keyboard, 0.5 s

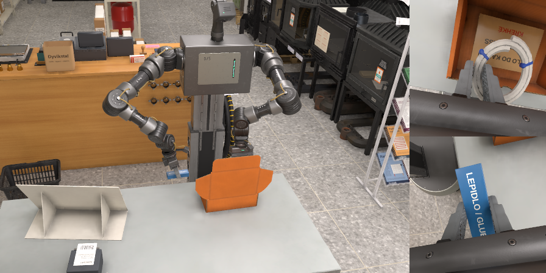R -91 1249 1678, 28 96 8, 27 0 -96, 34. L 230 1203 1666, 6 96 -29, -98 -1 -22, 16. Base. Camera 2162, 2 52 85, 100 -4 0

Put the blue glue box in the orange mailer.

R> x5 L> d9 f61 s43 x6
